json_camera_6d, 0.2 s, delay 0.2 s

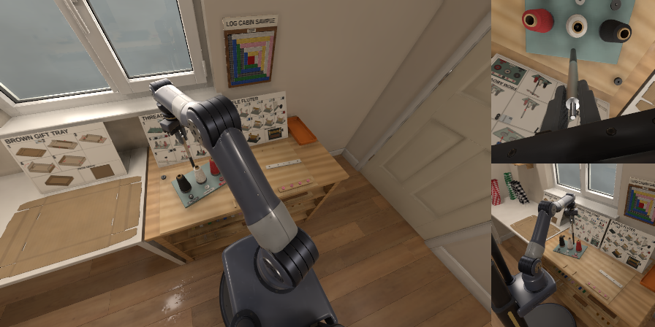R -283 -109 738, 0 63 78, -48 69 -55, 15. Base. Camera 1533, 0 -63 -78
{"arm": {"position": [-0.283, -0.109, 0.738], "rotation": [0.879, 0.371, -0.300, -0.477, 0.686, -0.549], "gripper": 0.015}, "base": [0.000, 0.000, 0.000]}

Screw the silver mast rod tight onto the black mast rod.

{"arm": {"position": [-0.283, -0.110, 0.737], "rotation": [0.876, 0.375, -0.304, -0.483, 0.683, -0.548], "gripper": 0.025}, "base": [0.000, 0.000, 0.000]}
